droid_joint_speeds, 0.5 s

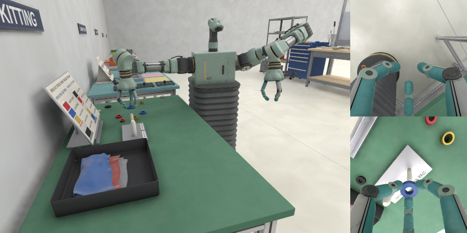R joints 99 72 -81 83 -140 136 28, 449 -533 143, 0 0 -100, -39 92 0, 29, tips 0 -21 146, 20 11 146, -21 12 146. L joints 131 42 -127 117 -98 79 42, 468 220 140, 17 0 -99, 99 0 17, 38, tips 0 27 146, 23 -13 146, -23 -13 146. Torso joints 311. Base. Camera 1505 -348 481, -93 4 -37, 6 100 -5

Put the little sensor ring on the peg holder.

[-0.12, 0.03, 0.05, 0.04, 0.06, -0.12, 0.09, 0.90, 0.000, 0.000, 0.000, 0.000, 0.000, 0.000, 0.000, 0.000, 0.000, 0.00, 0.00, 0.00, 0.00, 0.00, 0.00, 0.00, 0.74, 0.000, 0.000, 0.000, 0.000, 0.000, 0.000, 0.000, 0.000, 0.000, 0.000, 0.000, 0.000, 0.000]
